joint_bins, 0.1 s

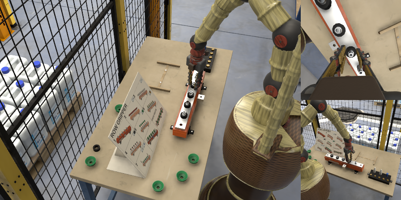R joints 11 7 42 105 -1 24 -96, 469 -82 934, 1 -1 -100, 100 -7 1, 33. Torso joints 303. Base. Camera -142 1054 2136, 44 -54 -72, -79 -61 -2

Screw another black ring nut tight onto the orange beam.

128 128 128 128 128 128 170 44 128 128 128 128
